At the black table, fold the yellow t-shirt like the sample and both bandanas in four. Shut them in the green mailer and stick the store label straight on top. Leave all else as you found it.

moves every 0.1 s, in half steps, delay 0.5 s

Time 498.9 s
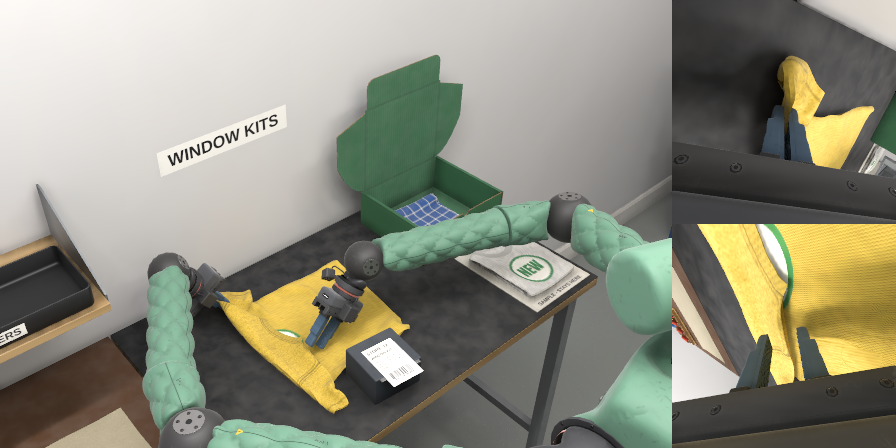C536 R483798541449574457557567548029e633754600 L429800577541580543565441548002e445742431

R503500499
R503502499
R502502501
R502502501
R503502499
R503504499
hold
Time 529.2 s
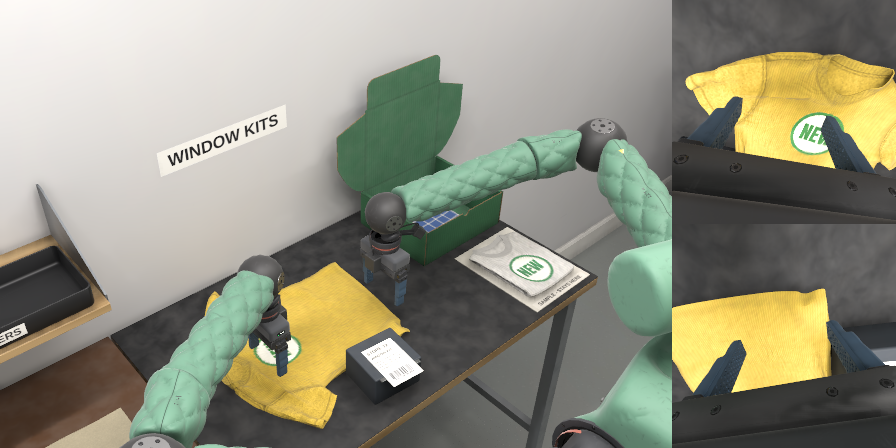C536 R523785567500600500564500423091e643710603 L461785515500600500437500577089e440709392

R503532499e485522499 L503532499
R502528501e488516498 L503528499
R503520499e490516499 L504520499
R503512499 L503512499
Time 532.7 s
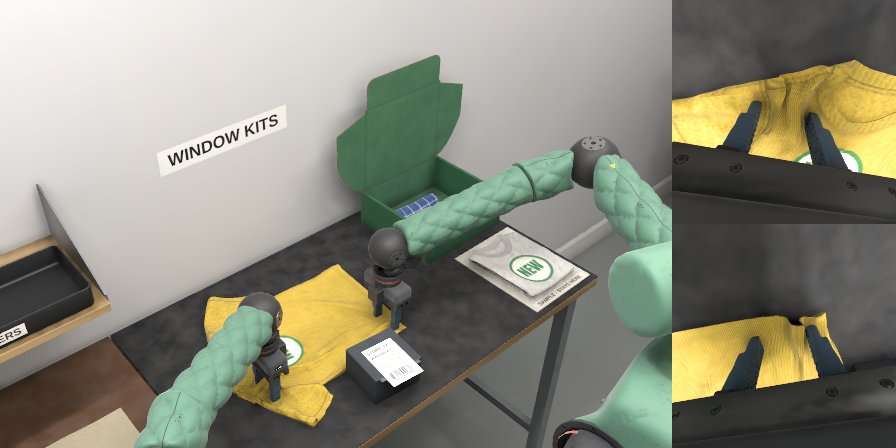C536 R525805566500600500562500422049e641720604 L460805514501600500439501579049e439717394

R503504499
R502504501500500500494 L503502499500500500492
hold
R504504499500500500492 L503502499500500500494
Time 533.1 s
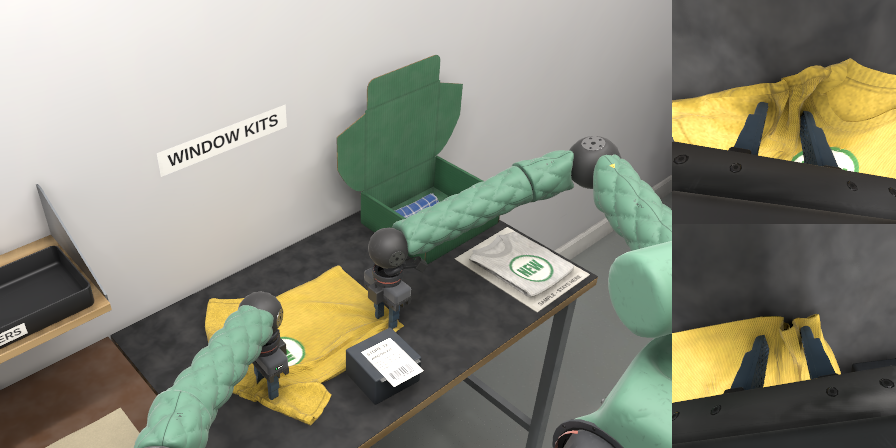C536 R525805566500600500562500422037e641720604 L459805515500600500439500579036e439717394

hold
R504504499500500500494 L503504499500500500493
hold
R503502499500500500494 L503502499498500499494
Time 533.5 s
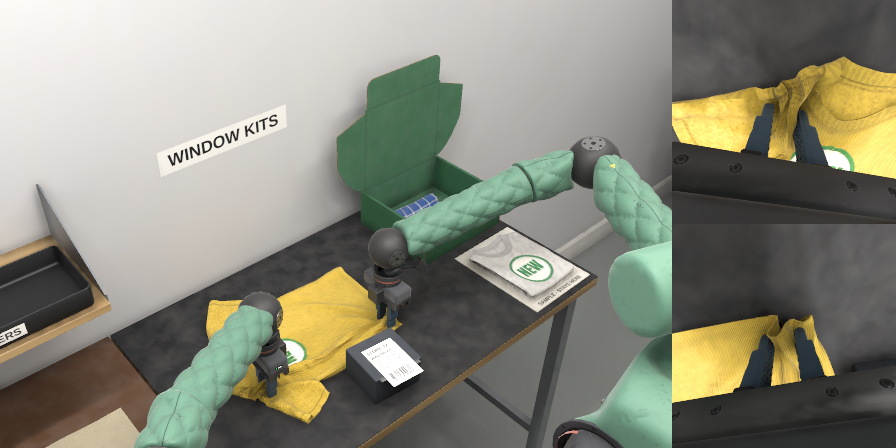C536 R524805566500600500562500422024e641720604 L459805515500600500439500579023e439717394

R502504501500500500494 L503502499498500499494
hold
hold
L503504499
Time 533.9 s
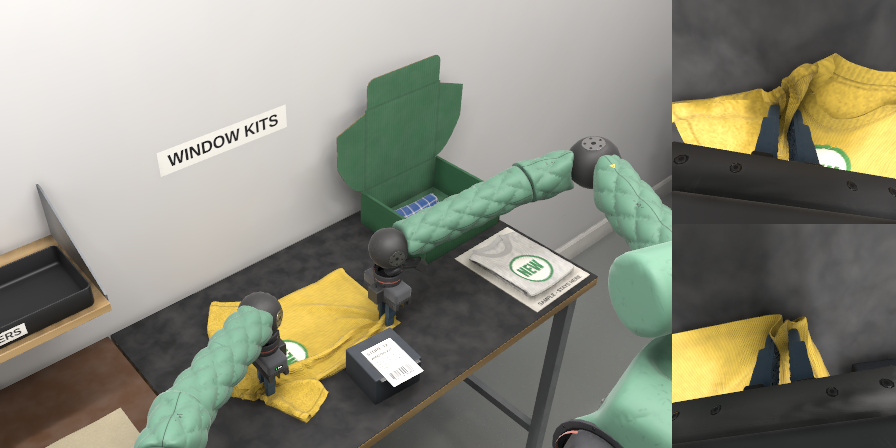C536 R525805566500600500562500422011e641720604 L460805515500600500439500580011e439717393

R504504499500500500490 L503504499500500500490
hold
L503502499
hold
hold
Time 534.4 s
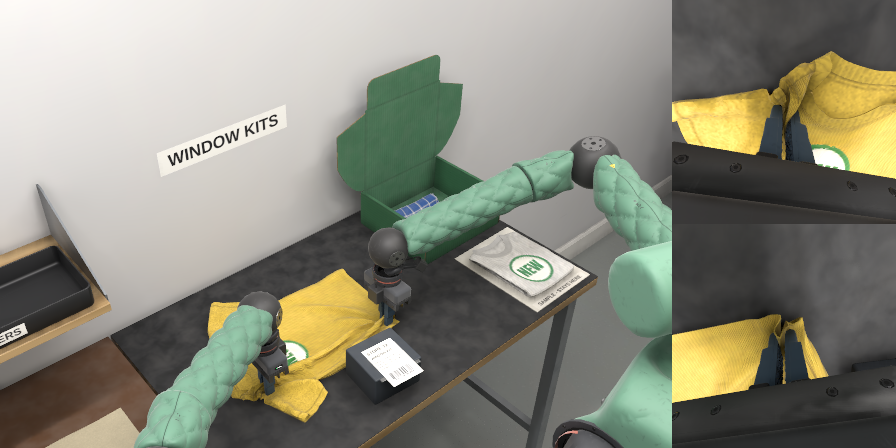C536 R525805566500600500562500422005e641720604 L459805515500600500439500580006e439717394

R502496501 L503496499
R502488501 L503488499
R502476501 L502476501
R503466499 L502466501
R503458499 L502458501
R502456501e494482498 L502456501e501482509
R499452504 L501454503
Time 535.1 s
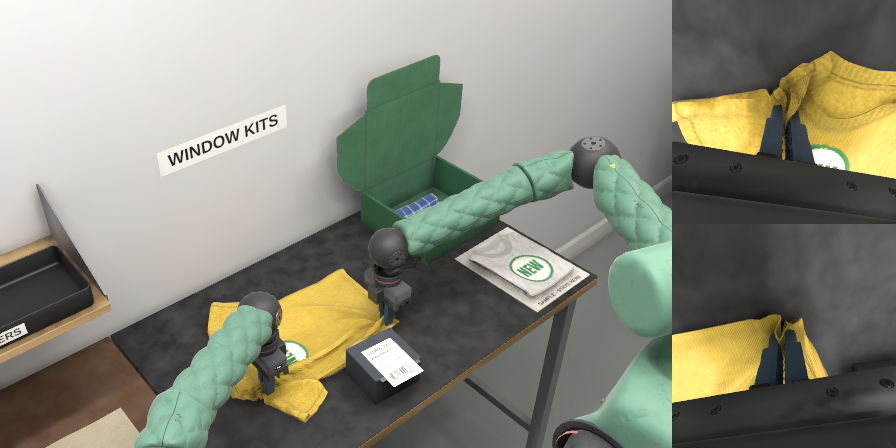C536 R524804566500600500562500422005e642719604 L459804515501600500439501580005e439717393

R497452508 L500452506
R496450511 L499450510499498502500
R495444515 L496444513
R494440519e493478496 L494438517
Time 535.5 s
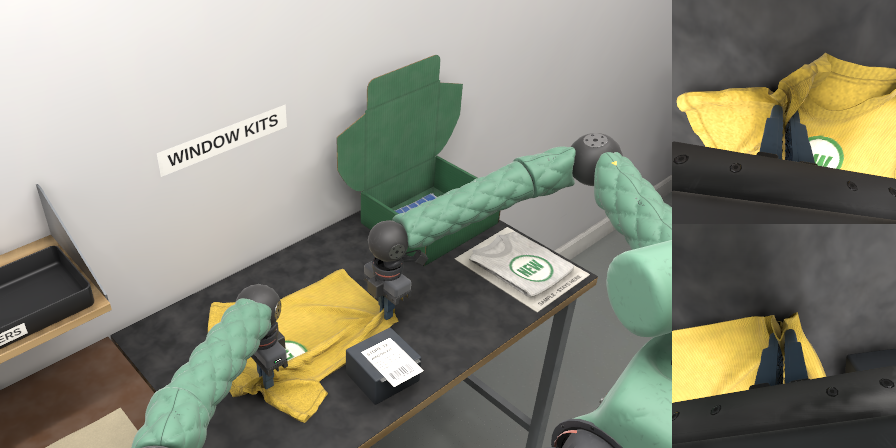C536 R524797567500600500562500422005e643716604 L459797515501600500439501580005e440714392

R493438521e493478496 L493436521502498501500
R492436525e493478496 L495436522
R494436525500498500500e493482496 L494436523
R494436525e491482495 L494434523
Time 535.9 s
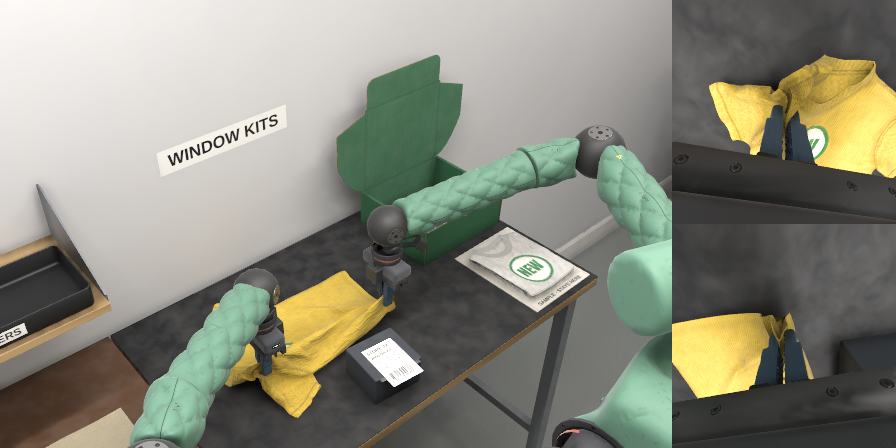C536 R523786569500600500562500422005e643711604 L458787517500600499439500579005e440710393

R494436523e491484495 L497436522499498502500
R495436522e491482495 L498436520
R498438520e491484495 L500436519
R500438519e491484495 L501438517
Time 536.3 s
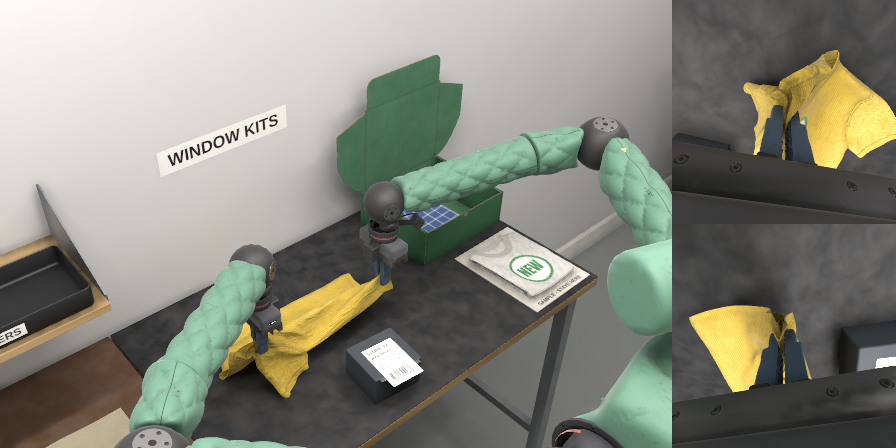C536 R521774574500600500562500422005e644705603 L457774521500600500438500578005e441706396

R500440519e491486495 L501438515500498500500
R501438517e489486494 L503438516
R503440516500498500500e494482494 L503440516
R504440518 L505438516
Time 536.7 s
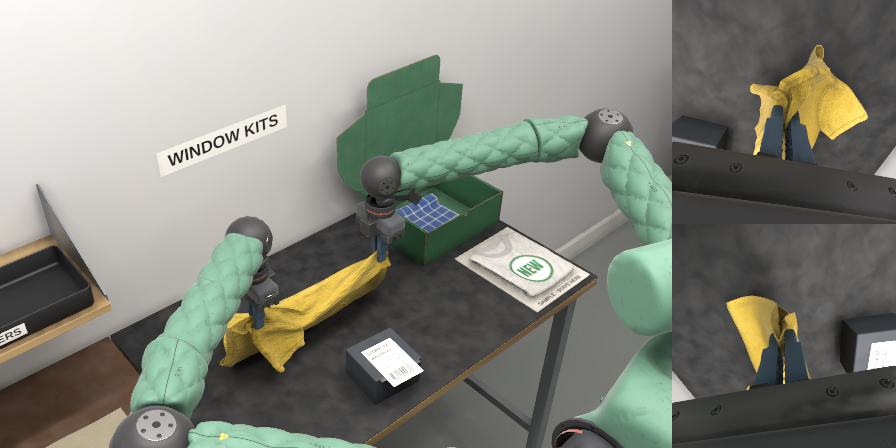C536 R520763578500600500563500422005e644699602 L456763525499600500437500578005e442700400

R504438518 L504436518e508476532
R504438518 L507438517e510474535
R505440516 L507438517e508480532
R507438517 L507438517500498500500e510480535
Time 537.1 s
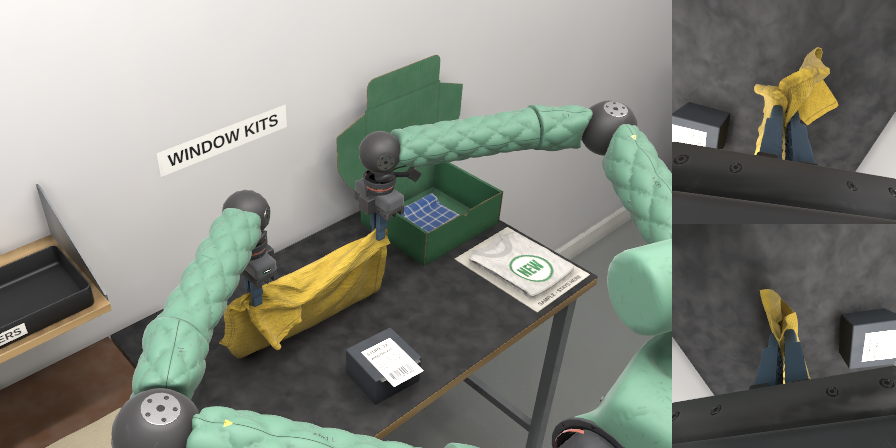C536 R519751582500600500563500422005e645695601 L456751529500600500437500577005e443695403

R507438517500498500500 L507438517e510478533
R509438518 L510436516
R509440518 L512440515
R508448513 L510448514
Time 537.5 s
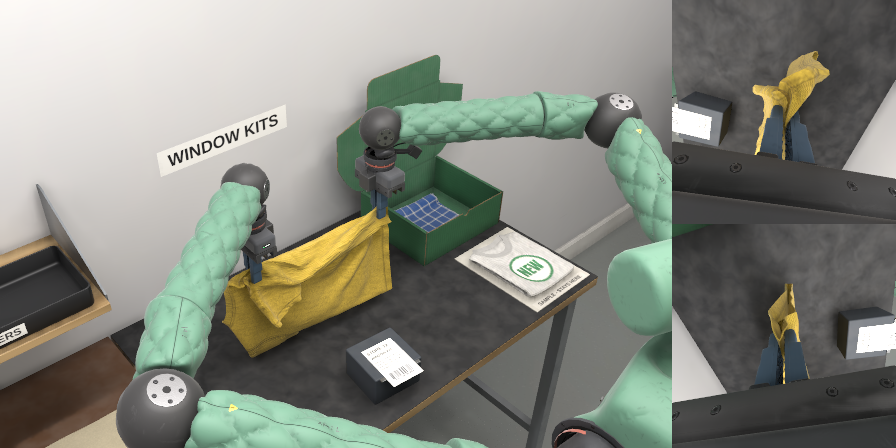C536 R520739586500600500563500423005e646690599 L456739532500600500437500577005e445690406

R508464509 L508462509
R506480506 L505480504
L504490501
hold
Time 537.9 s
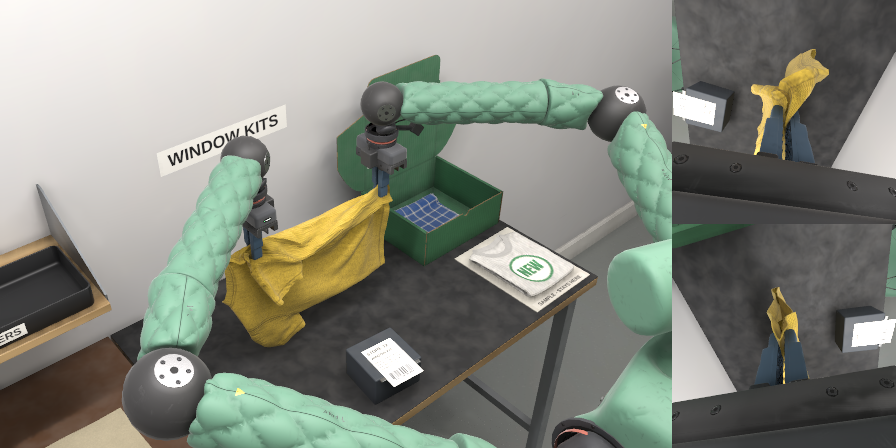C536 R521725590500600500564500423005e647685598 L458725536500600500436500577005e447684410

hold
hold
hold
hold
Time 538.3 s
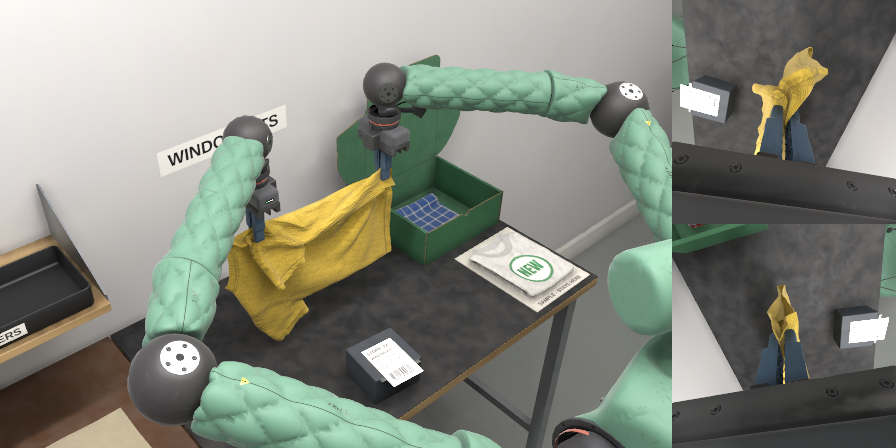C536 R522720592500600500564500423005e647684598 L458720537500600500436500577005e448683412

hold
R503498499
hold
hold
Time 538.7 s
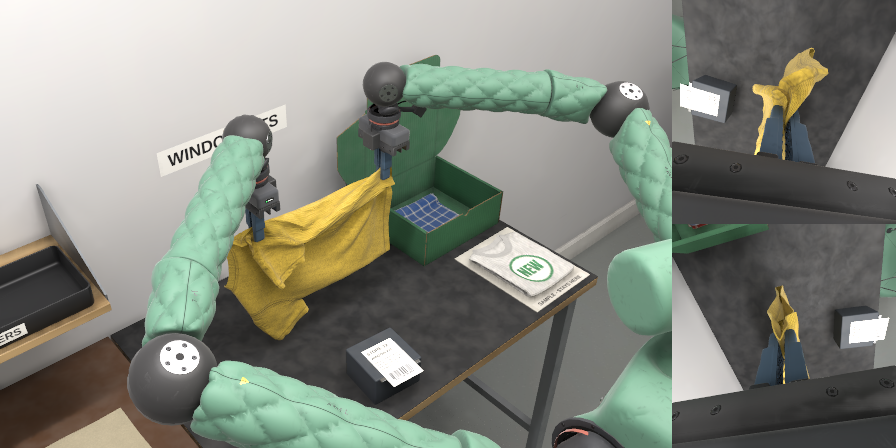C536 R522720592500600500564500423005e647684598 L458720537500600500436500577005e448683412

hold
hold
hold
hold
hold
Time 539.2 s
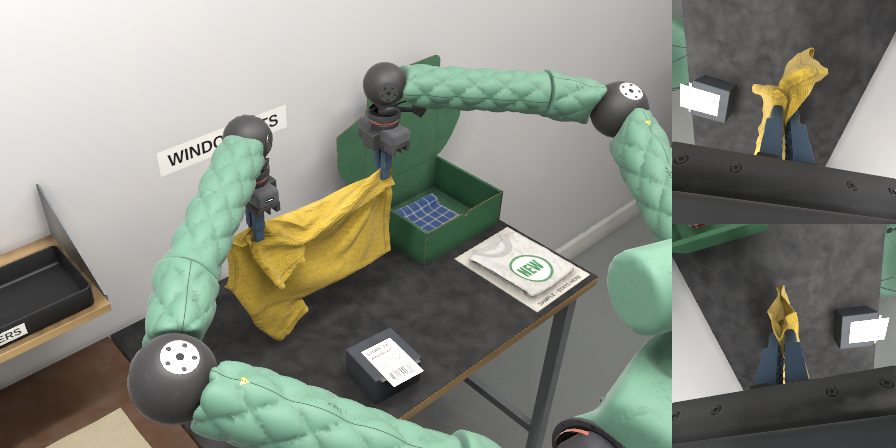C536 R522720591500600500564500423005e647684598 L458720537500600500436500577005e448683412

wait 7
R501500503 L501500503
R498506506e484506499 L498506506
R493514508 L492514512502498501500
R489518513 L489518515
R486522516501500503500 L485522518e501510530
R485526518 L485524518
R487530519 L485526520501500503500
R484532522502498501500 L482532523
R481534525 L481536525
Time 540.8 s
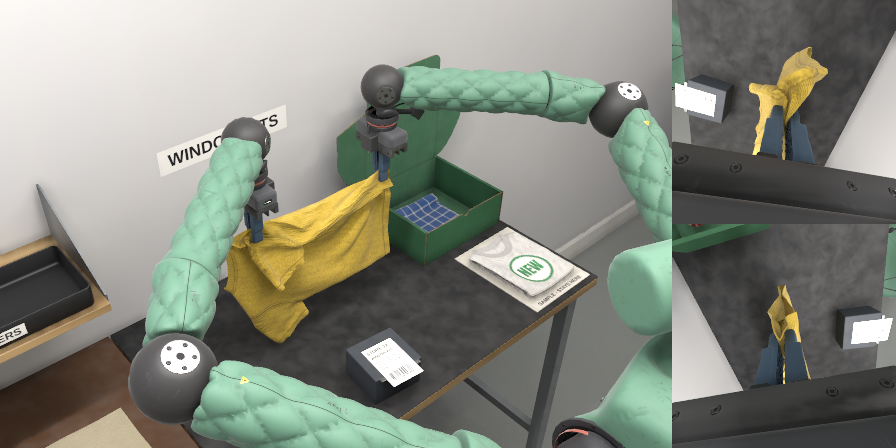C536 R520723593500600500564500423005e645684598 L456723540500600500435500576005e448684414

R479540527501500503500 L479538527502500501500
R478542529e466526499 L478540529503500503500
R478540529503500503500 L478540529503500503500e501522540
R478536529 L478536529e503520541
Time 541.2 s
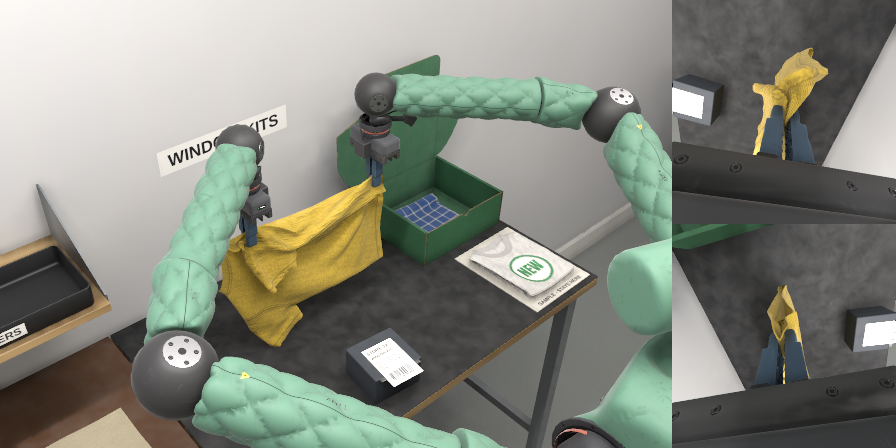C536 R515731598499600501565501424005e643688598 L452731545499600501435499576005e448686417

R479534527 L479532527504500501500e503522543
R479530527501500503500 L479530527
R479526527 L480524527503500503500
R480518527 L480518527
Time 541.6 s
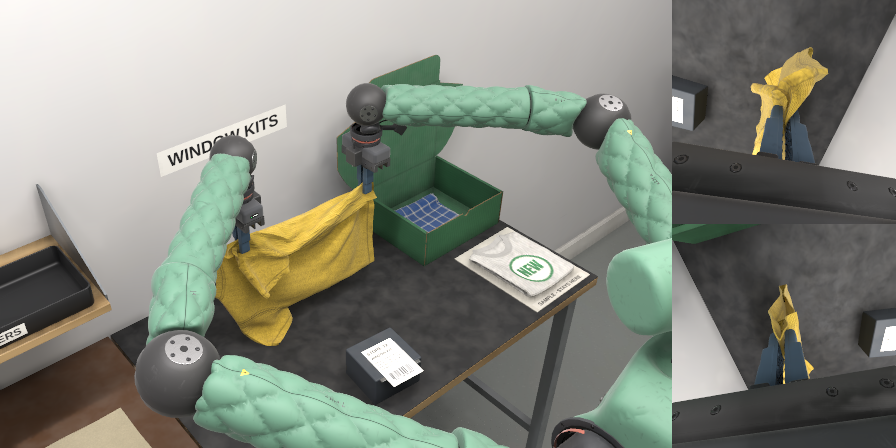C536 R511739604499600502565502424005e639692599 L447739550498600502435498576005e447690422

R480516527504500501500 L481514525
R481512525 L481512525501500503500
R480514523 L481514525
R482516522501500503500 L482518522
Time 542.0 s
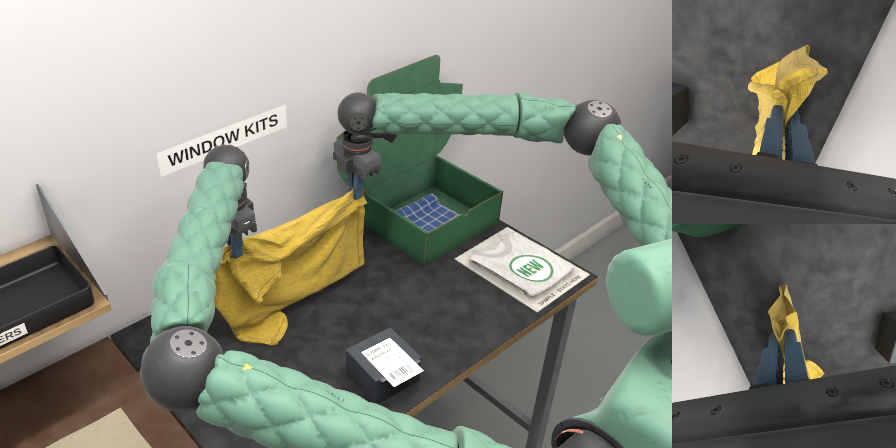C536 R505746610497600502564503424005e634696599 L442746557497600503435496576005e448693427

R484522522 L482520522e509518543
R484524522 L484522522503500503500
R482526522 L482524523
R482528522e459524489 L482528522
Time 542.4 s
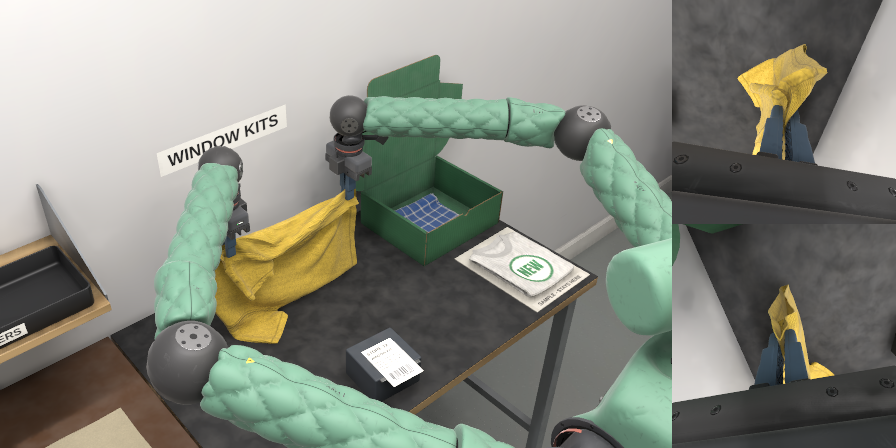C536 R501749615497600504564505424005e629698598 L438749562497600504435495576005e448696432

R484532522501500503500 L484530522
R487528519 L488528517
R491528514502500501500 L491526514
R496522507502500501500 L496524507503500503500
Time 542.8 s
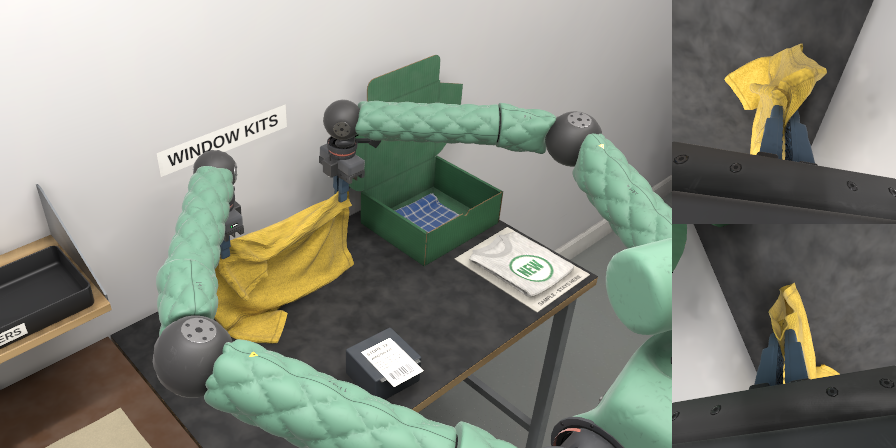C536 R497755620496600504564505424005e625702597 L433755567496600505436494576005e449698437

R500520500 L499520502
R508518494501500503500 L506516494e503514518
R515516486 L515514486
R521512480501500503500 L521510480502500501500
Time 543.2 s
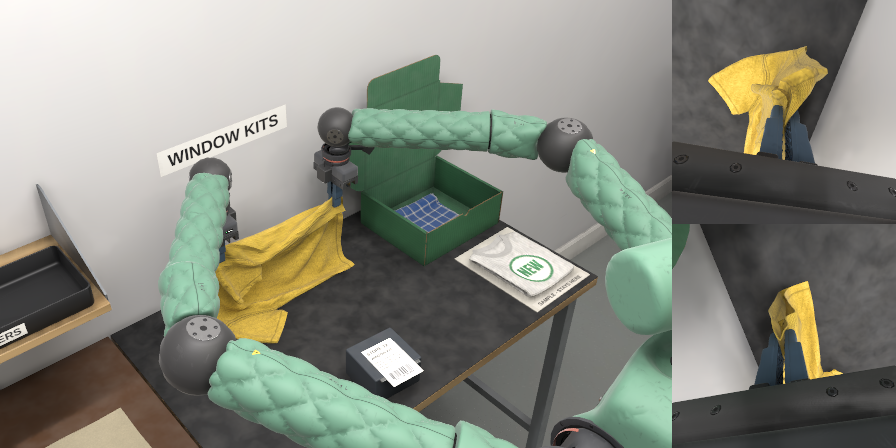C536 R494762624496600505564506424005e622705597 L430762571496600505436494576005e450702441

R523510474 L523510474
R523506476502500501500 L523508476502500501500
R521504480e497506501 L520504479
R513500487 L515500488
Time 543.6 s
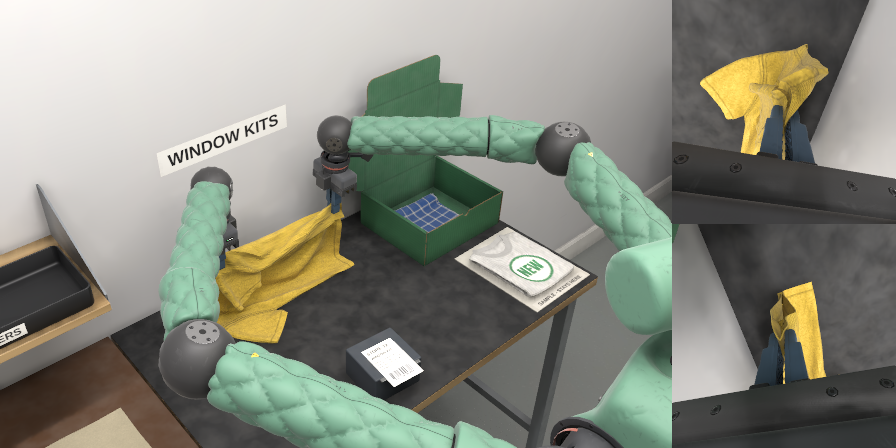C536 R494766623495600506564508424005e623707598 L431766570495600506436492576005e449703439

hold
hold
hold
hold
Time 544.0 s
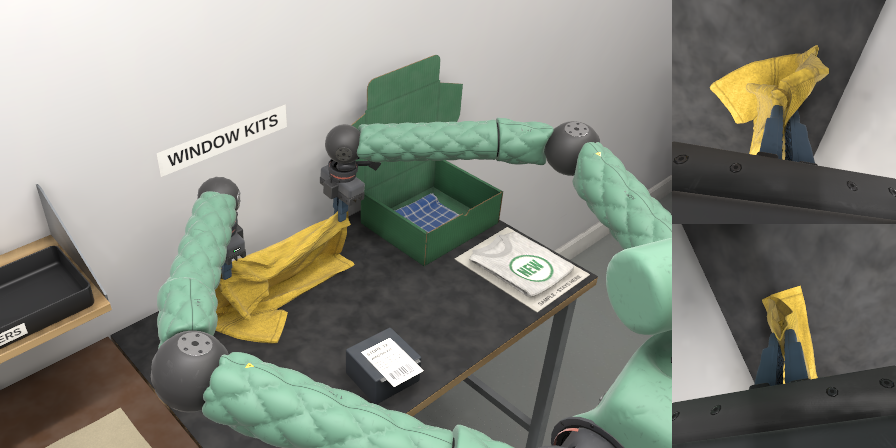C536 R498769618494600507564509424005e628707599 L435769565494600507436491576005e447704434

hold
hold
hold
hold
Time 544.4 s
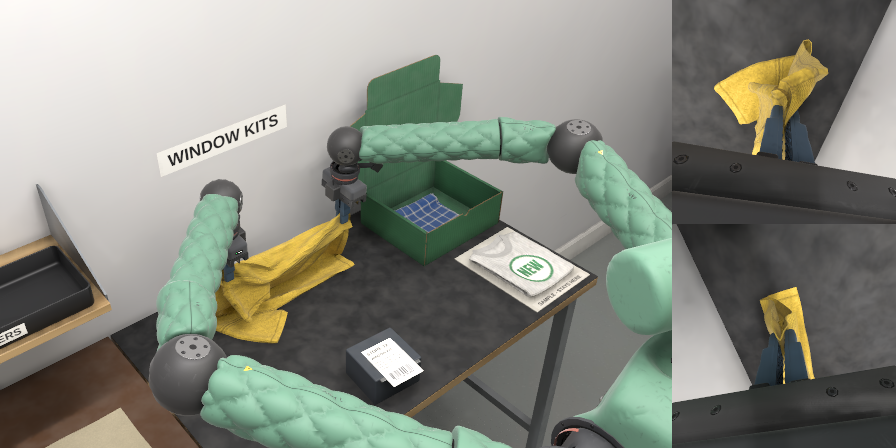C536 R499769618494600507564509424005e629706599 L435769565495600507436491576005e447704433

hold
R502498501503500503500 L502498501503500505500
R502498501506500506500 L501498503508500509500
R504498501508500507500 L501498503513500511500
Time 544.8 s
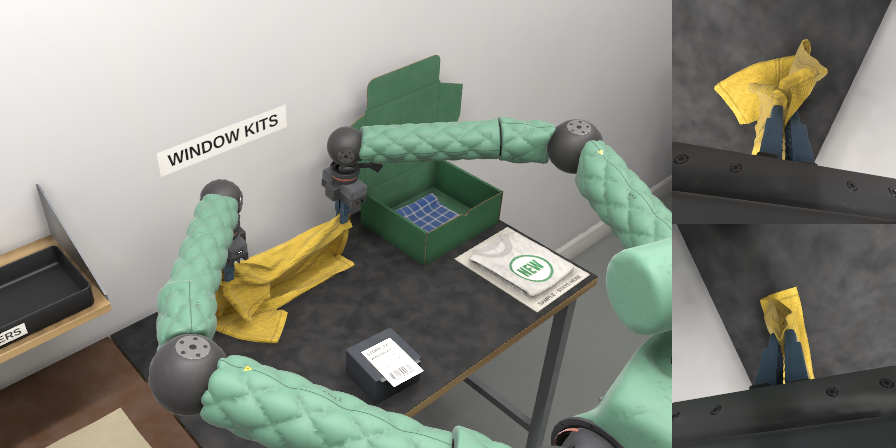C536 R499769618494600507564509424005e629706599 L435769565494600507436491576005e447704433

R504498501510500509500 L499500502518500515500
R499498502513500511500 L499502502518500516500e497506491
R499500502513500513500 L499502502518500516500
R499500502513500513500 L499500504518500516500
R503500503513500513500 L499504504520500517500
R501498503513500511500 L499504504520500517500
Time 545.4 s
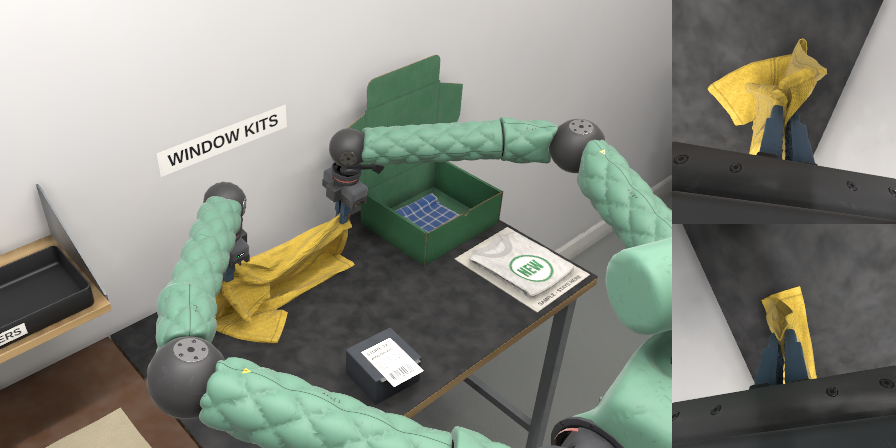C536 R499769618491599511564515424005e631706600 L435769565489598513436482575005e446704429

R501498503511500510500 L499502502518500515500
R499498502510500509500 L501500503515502513500
R502498501508500507500e492504499 L501500503511502510500
L502498501506500506500
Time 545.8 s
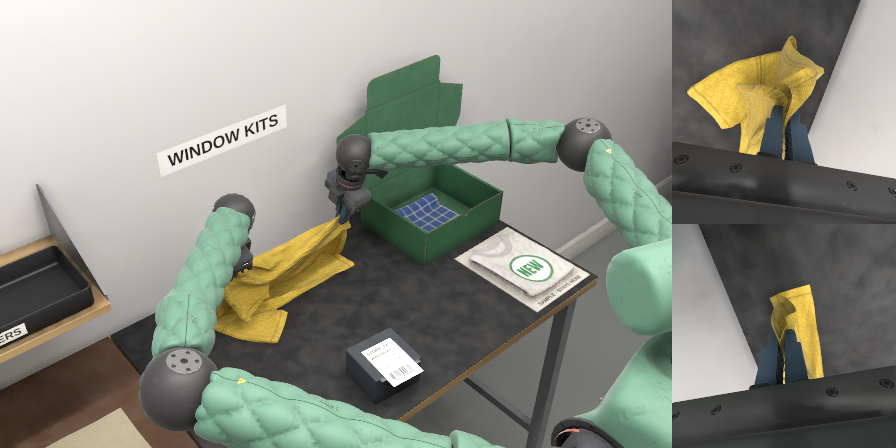C536 R498769619483596520562527426005e635706601 L434770566478594526439466572005e444704424

hold
hold
hold
hold
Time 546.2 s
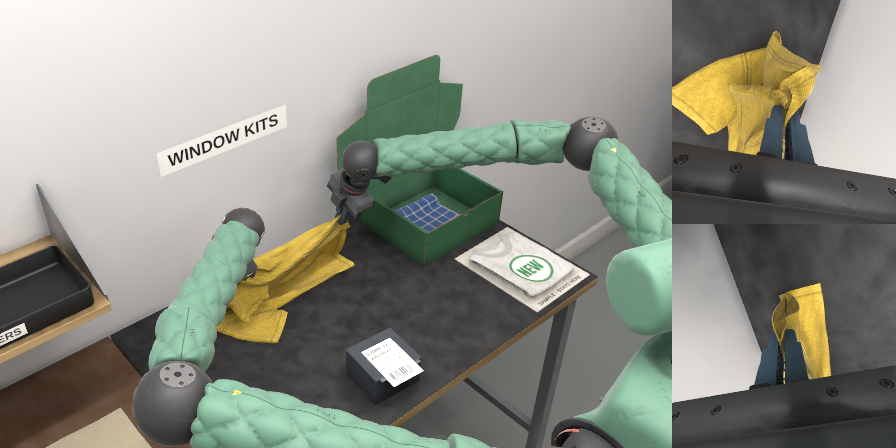C536 R498770619476593527560536429005e638706602 L434772567469588537444452567005e443705420

hold
hold
hold
hold
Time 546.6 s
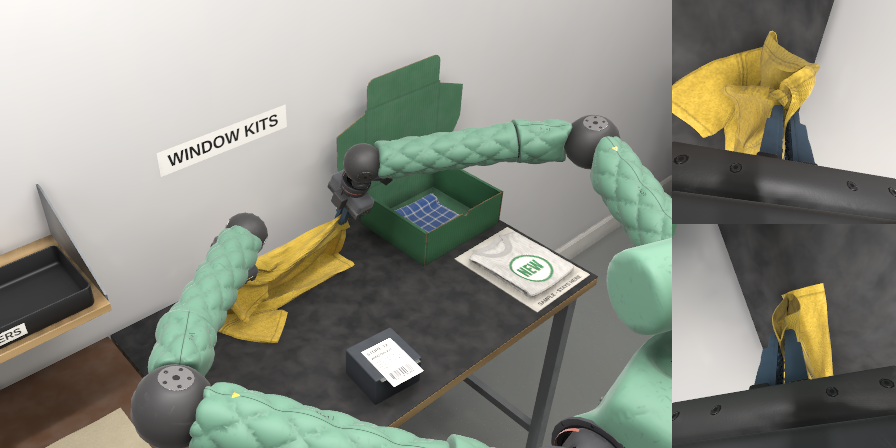C536 R498770619476593529560537429005e638705602 L433772567467586538444450566005e443705420

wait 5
R506500496501500503500 L506498496
R509506492503500503500 L509502490502500501500
R514512490506500506500 L515506486e500506506
R515516486508500507500 L518510483503500503500
R516518482508500507500 L521510482
R516518482508500507500 L519514481503500503500
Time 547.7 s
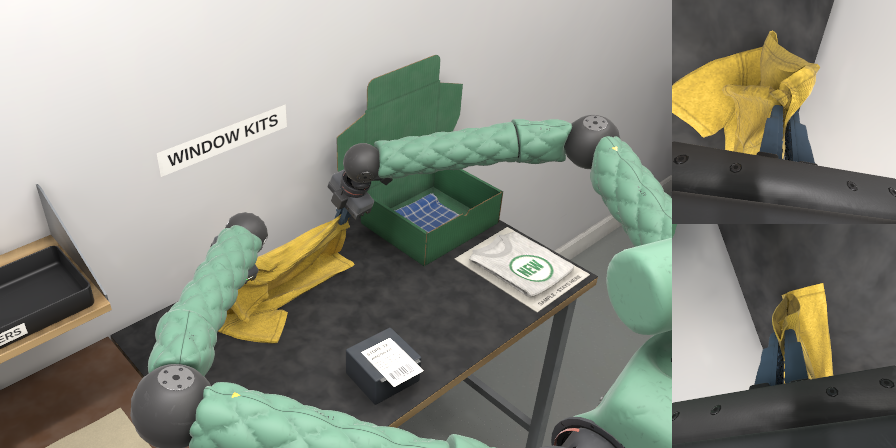C536 R498770619476593529560538429005e638705602 L434772566467587538444450566005e443705419

R516516484508500509500 L516514482
R516516484508500509500 L517514480503500503500
R516516484508500507500 L518512483505500504500
R518516483508500507500 L518512483505500504500
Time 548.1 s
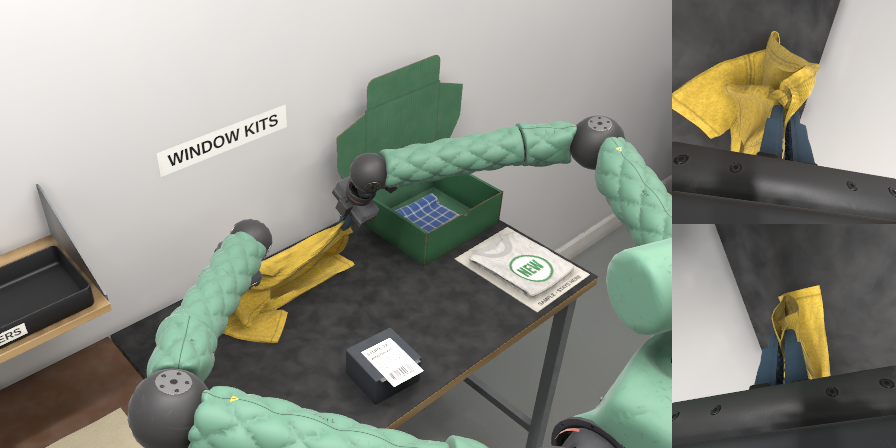C536 R500774616472590533558544431005e642706603 L437774563466585540445448565005e443705416

R518516483508500507500 L516514484503500503500
R518518483508500507500e501516503 L516514482503500503500
R516518484508500507500e497514501 L518516483505500504500
R516516484508500507500e499516502 L518516485505500504500
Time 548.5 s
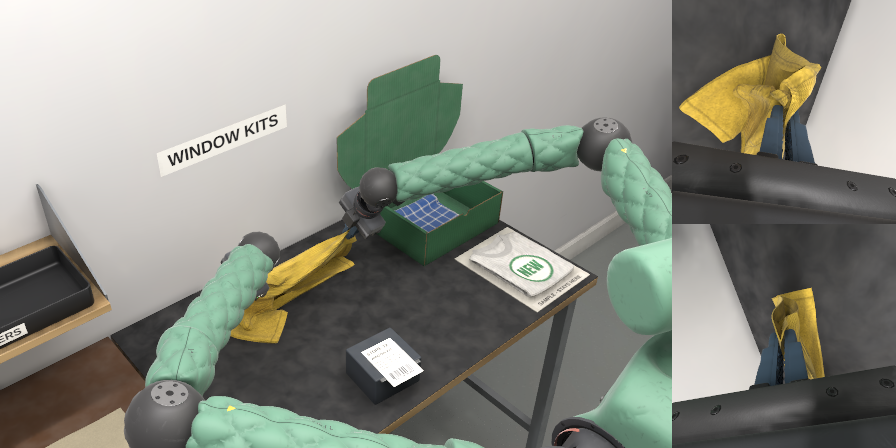C536 R503778613467586538555550434005e646708604 L440778559465584542446445564005e442707412

R516518482506500506500e501520503 L516518484505500504500
R516518484504500506500 L514518484505500504500
R516520484505500504500 L514520484505500504500e498514499
R516520484505500504500 L516520484504500506500
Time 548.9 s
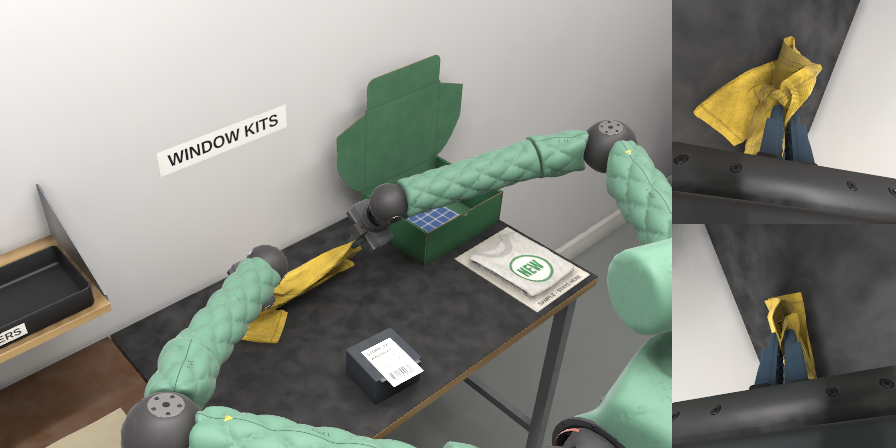C536 R506782610464582543553557437005e649710604 L443781556463582544447442562005e441709409

R514520484505500504500 L515520486
R513522485504500506500 L515522486503500503500
R513522485504500506500 L515522486505500504500
R515522488505500504500 L513522485506500506500
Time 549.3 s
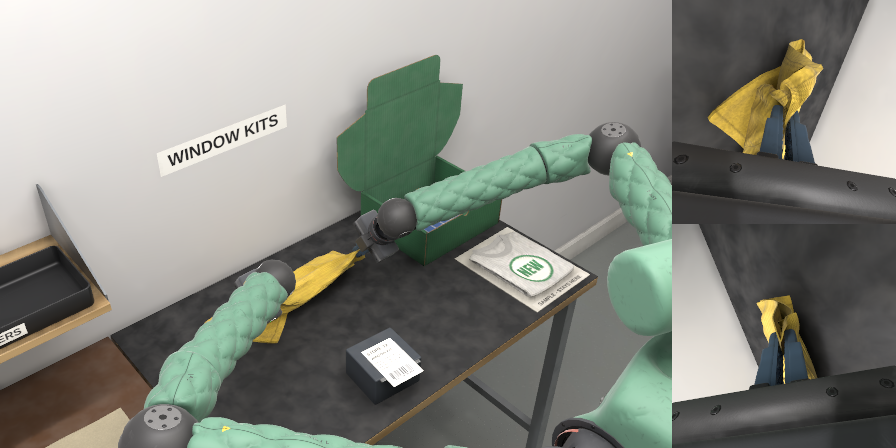C536 R509786606461579547551561439005e651712605 L445786553461579547448439560005e440712406

R515522488505500504500 L513520485506500506500
R513522487505500504500 L513520487505500504500
R512518489505500504500 L512518489503500503500
R508512494503500503500 L508512494503500503500
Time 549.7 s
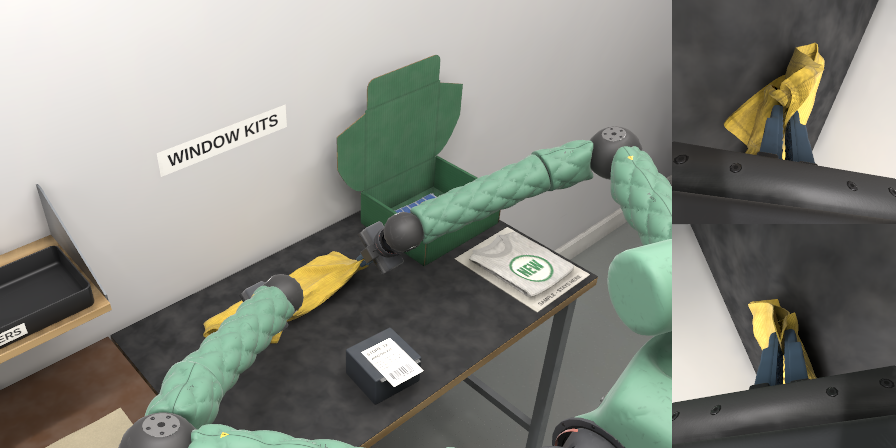C536 R512792603458576549549565441005e653716606 L448792549459577549450436558005e440715404

R506506496501500503500 L505504497
hold
R503496499
hold
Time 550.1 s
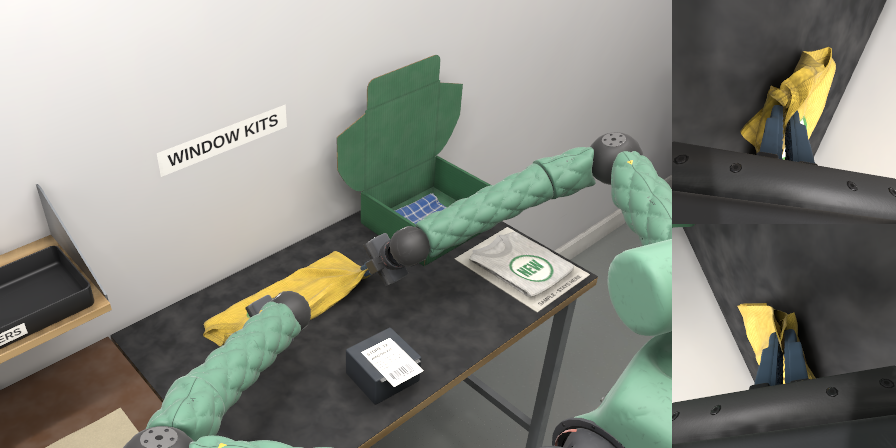C536 R514796601457574552547568444005e654719606 L450796547457574551452433556005e439719402

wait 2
R505502497501500503500 L506500496501500503500
R508506494503500503500 L506504494503500503500
R509510492505500504500e494510500 L509508492504502506500
R509508492505500504500 L509506492504502506500e500508506
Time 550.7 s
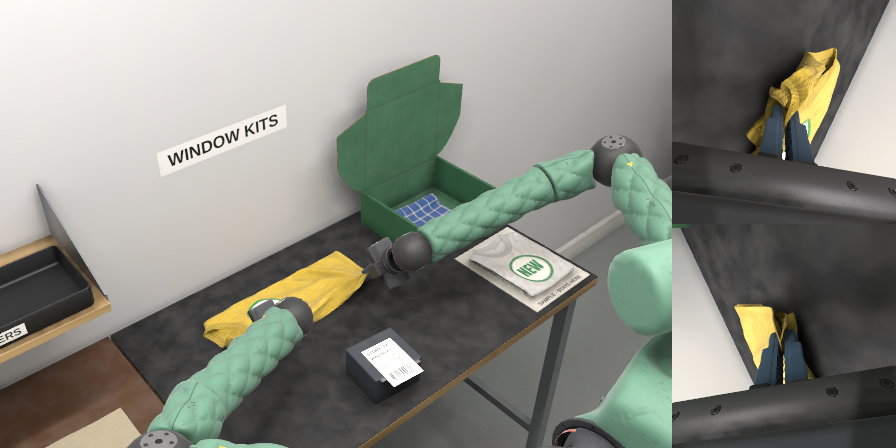C536 R514797600456573552547568444005e654720606 L450797547456573552452432556005e439719402

L506502496503500503500
R505500497 L503496499
hold
hold
hold
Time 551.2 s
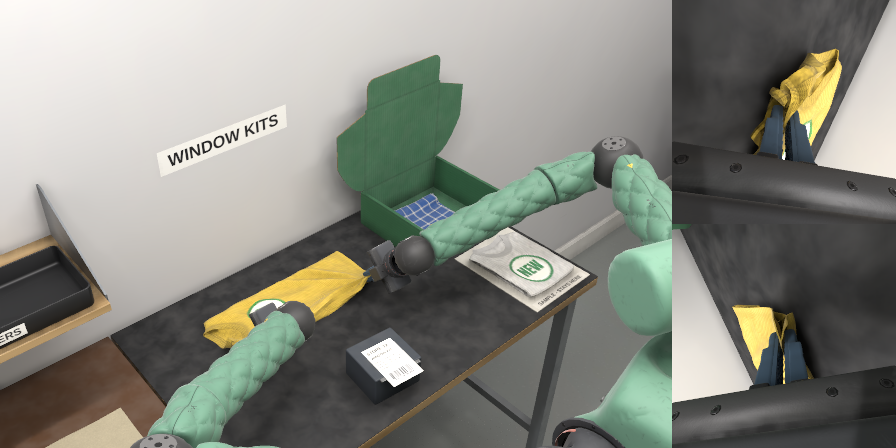C536 R515799599454571554545571446005e655721606 L451799545455571554455430555005e439721401

hold
R503496499500500500509 L503496499500500500508
hold
R502498501500500500510 L502496501500500500510
R502498501500500500505 L502496501500500500504
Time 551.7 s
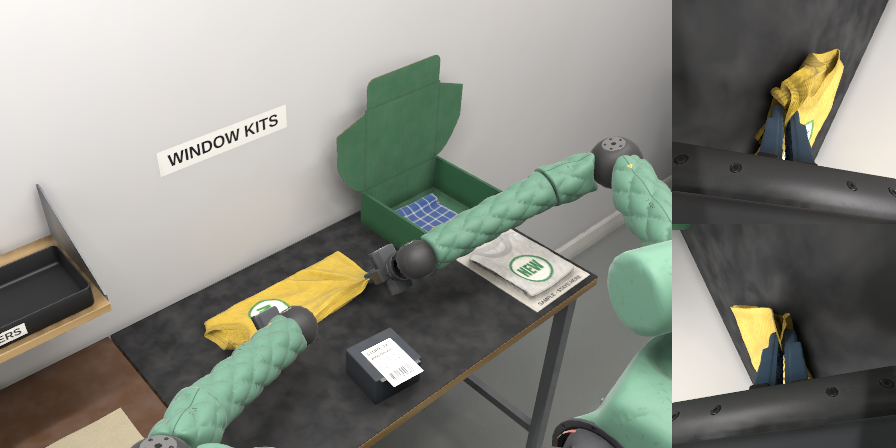C536 R515799599454571554545571446005e655721606 L451799545454571554455429554005e439721401

hold
R503496499500500500505 L502496501500500500507
R503496499500500500513 L502496501500500500513
L503496499
R503496499500500500505 L503496499500500500505
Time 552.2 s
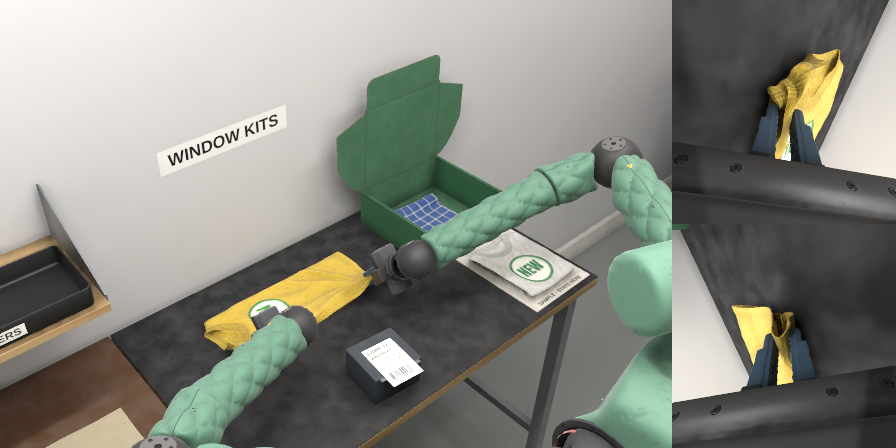C536 R515799599455571554546571446016e655721606 L451799545455571554455429554015e439721401

R505496497 L503496497
R509494492 L509494492
R516492482 L516490482
R523488476 L523488476
